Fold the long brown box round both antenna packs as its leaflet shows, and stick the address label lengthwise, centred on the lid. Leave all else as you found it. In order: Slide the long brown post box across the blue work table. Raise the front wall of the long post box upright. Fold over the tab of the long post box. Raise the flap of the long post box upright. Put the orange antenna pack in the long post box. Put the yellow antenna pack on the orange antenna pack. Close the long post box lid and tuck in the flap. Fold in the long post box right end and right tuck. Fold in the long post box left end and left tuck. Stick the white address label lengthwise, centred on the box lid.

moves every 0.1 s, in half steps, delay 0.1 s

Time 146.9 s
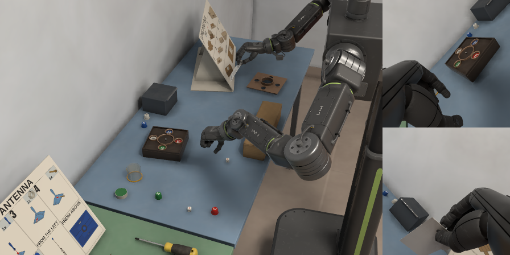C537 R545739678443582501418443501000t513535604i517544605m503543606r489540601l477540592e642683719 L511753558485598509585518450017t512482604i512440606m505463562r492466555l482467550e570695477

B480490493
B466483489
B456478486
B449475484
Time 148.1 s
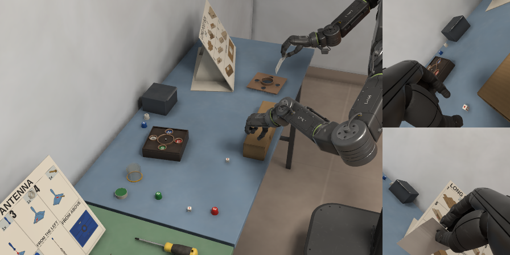C537 R591739691443582505419442508000t513535604i517544605m503543606r489540601l477540592e691683724 L548753574485598510581518444017t512482604i512440606m505463562r492466555l482467550e600695488

hold
hold
hold
hold
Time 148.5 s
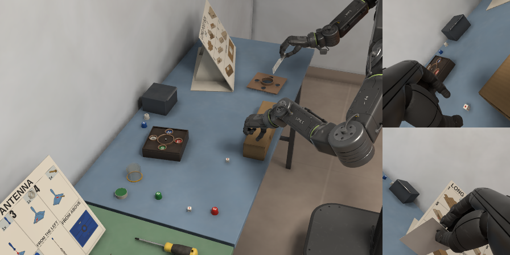C537 R590739691443582505418443508000t513535604i517544605m503543606r489540601l477540592e691683724 L547753574486598510581518444017t512482604i512440606m505463562r492466555l482467550e600695488

hold
hold
hold
Rt498505498m501497498
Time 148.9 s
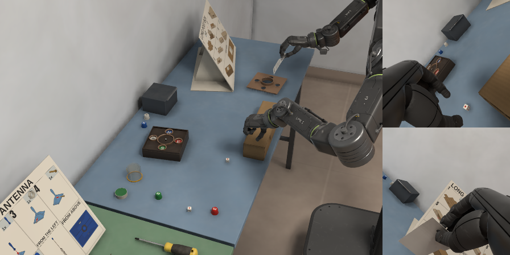C537 R590739691443582505418443508000t513535604i517544605m503543606r489540601l477540592e691683724 L547753574486598510581518444017t512482604i512440606m505463562r492466555l482467550e600695488

hold
R495500484500492500500 L504504509501504494500t500498500i500504499
R484502457500478500500 L509510528502510486500t501492499i501510498m500500499r500500499l500500499
R475504434500466500500 L513518543503516480500t500495500i500505500m499500500r500500501l501500500
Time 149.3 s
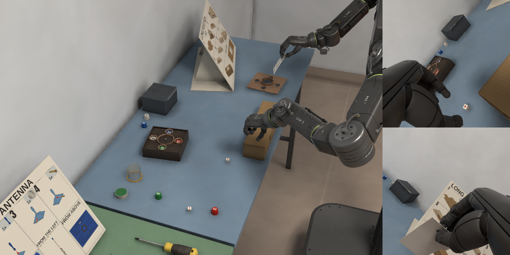C537 R590739690443582505418443507000t512534604i517544605m503543605r489540601l477540592e691684724 L548753574486599510580517443017t512481604i512440606m505463562r492466555l482467550e600696488

R469506420498458501500 L517520552503520478500t501493499i501506499m500500499r499500500
R469506416498456501500t499507498 L518520554503522475500t501486496i502513496m500500498r500500498l500500498
R469506416498456501500t499508497i500495498m500496498 L520520555503522475500t500498500i500502500m500500501r500500501l500500501
R469504416500456500500t499509497i500494498 L514516545504518479500t500495499i500505499m500500501r501500500l500501500
